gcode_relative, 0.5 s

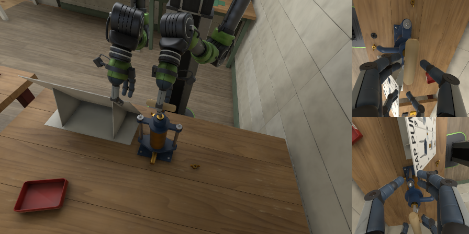R 523 -135 300, 0 0 -100, -99 11 0, 26, tips 0 -22 145, 12 22 146, -12 22 146. L 535 2 317, 16 0 -99, 99 -1 16, 39, tips 0 29 146, 12 -28 146, -12 -28 147. Base. Camera 903 57 742, -62 0 -79, -18 97 14

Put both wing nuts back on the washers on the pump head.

T1 G91 G1 X-31.0 Y24.7 Z5.6 A0.1 B0.1 C-0.5 S28.8
T2 G91 G1 X-3.6 Y47.9 Z-17.1 A0.2 B1.6 C2.8 S40.0
